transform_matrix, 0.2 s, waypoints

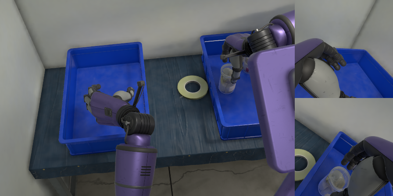R 597 -515 902, 4 0 -100, 71 -70 2, 100, tips 26 20 218, 37 147 220, 7 144 219, -22 144 213, -48 146 191. L 915 -78 926, 49 -68 -54, -81 -59 0, 115, tips 26 -11 217, 37 -152 219, 6 -153 219, -21 -153 213, -48 -157 191. Camera 157 472 2017, 44 -44 -78, -76 -65 -6
right matrix: 0.704 0.709 0.035 0.597 0.710 -0.705 0.001 -0.515 0.025 0.025 -0.999 0.902; gripper: 0.100; thumb: 0.026 0.020 0.218; index: 0.037 0.147 0.220; middle: 0.007 0.144 0.219; ring: -0.022 0.144 0.213; little: -0.048 0.146 0.191
left matrix: 0.320 -0.809 0.494 0.915 -0.437 -0.588 -0.680 -0.078 0.841 0.002 -0.541 0.926; gripper: 0.115; thumb: 0.026 -0.011 0.217; index: 0.037 -0.152 0.219; middle: 0.006 -0.153 0.219; ring: -0.021 -0.153 0.213; little: -0.048 -0.157 0.191

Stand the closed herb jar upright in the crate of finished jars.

right matrix: 0.704 0.710 0.034 0.596 0.710 -0.704 0.001 -0.516 0.024 0.024 -0.999 0.918; gripper: 0.104; thumb: 0.026 0.016 0.218; middle: 0.007 0.147 0.219; ring: -0.022 0.149 0.213; little: -0.048 0.152 0.191
left thumb: 0.027 -0.010 0.217; middle: 0.007 -0.153 0.219
